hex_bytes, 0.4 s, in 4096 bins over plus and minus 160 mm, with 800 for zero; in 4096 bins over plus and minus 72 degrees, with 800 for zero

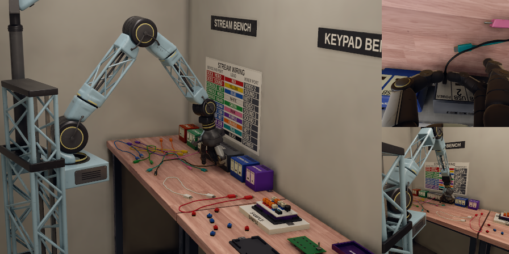R 130 777 2611, 24 97 9, -40 1 91, 5, tips 0 -15 158, 30 96 176, 0 13 160, -30 95 176. Base. Camera 818, 0 23 97, 100 -1 0

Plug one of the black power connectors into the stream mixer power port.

82D8067EA800800800F478007178878008008008009538E0800800800800800800
